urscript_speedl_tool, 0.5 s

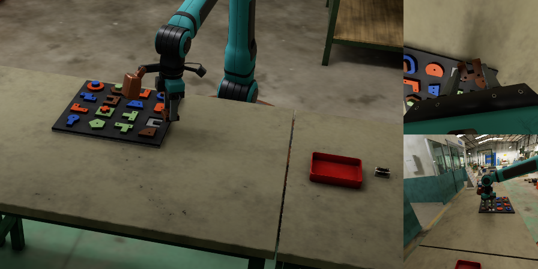R -33 966 1586, 0 100 -1, 31 -1 -95, 49. Camera 1040, 3 55 84, 100 -6 0

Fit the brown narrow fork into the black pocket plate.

speedl(in_tool([-0.062, -0.062, 0.048, 0.01, 0.00, 0.74]), a=5)
rq_move(164)
